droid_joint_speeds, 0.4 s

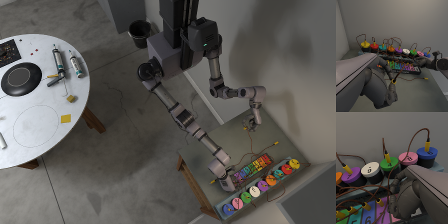R joints 59 -14 30 5 -42 52, 798 -40 68, 21 68 -70, 89 -43 -16, 0, tips 14 37 107, 21 51 109, 5 45 62, -12 43 55, -28 40 51. L joints 29 -3 120 23 -103 48, 561 146 206, 8 -71 -70, -96 -24 13, 0, tips 15 -36 108, 22 -56 110, 5 -46 62, -12 -43 56, -28 -40 51. Torso joints 513. Base. Camera 659 -432 1367, -33 19 -92, 50 86 -1

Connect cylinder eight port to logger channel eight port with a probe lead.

[0.01, 0.00, 0.03, 0.00, -0.04, 0.01, 1.00, -0.006, -0.049, 0.020, 0.003, 0.054, 0.024, 0.000, -0.003, 0.018, 0.000, -0.005, 0.017, 0.002, -0.005, 0.013, 0.00, 0.00, 0.00, 0.00, 0.00, 0.00, 0.99, 0.000, 0.000, 0.000, 0.000, 0.000, 0.000, 0.000, 0.000, 0.000, 0.000, 0.000, 0.000, 0.000, 0.000, 0.000, 0.001, 0.000, 0.000, 0.000]
